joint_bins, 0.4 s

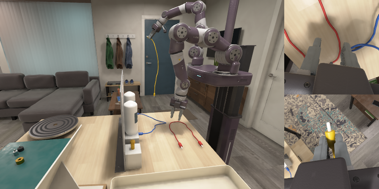R joints 43 -8 9 99 12 39 -18, 398 -465 632, 56 -35 -75, -53 -85 0, 15. L joints -1 57 12 128 -3 -24 59, 334 182 117, 12 -2 -99, 82 -56 11, 38. Torso joints 926. Base. Camera 632 938 540, -10 -94 -33, -99 11 -1

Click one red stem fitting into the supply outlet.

128 129 125 130 128 127 128 0 168 126 160 136 179 93 110 104 129 128 128 128
